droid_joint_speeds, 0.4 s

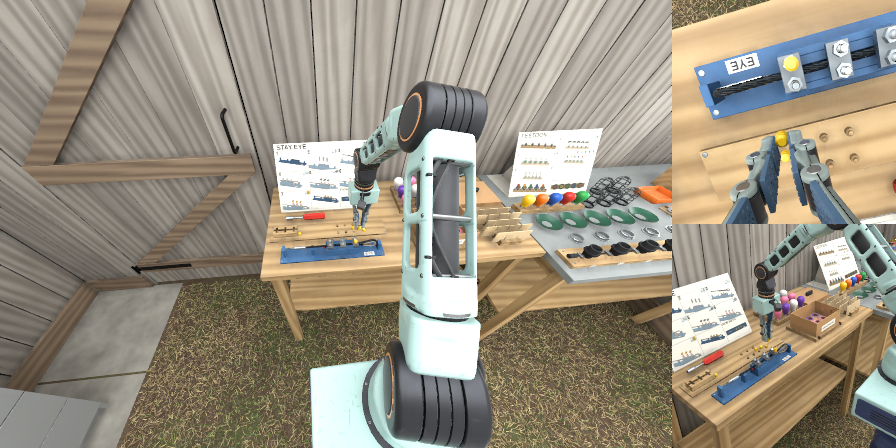R joints 13 45 14 90 -14 45 7, 587 -36 97, 2 -1 -100, 1 100 -1, 12. Torso joints 438. Base. Camera 0 125 725, 68 -8 -73, -12 -99 0

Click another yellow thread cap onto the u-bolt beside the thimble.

[-0.06, -0.20, 0.02, 0.30, 0.04, -0.09, 0.11, 1.00, 0.000, 0.000, 0.000, 0.000]
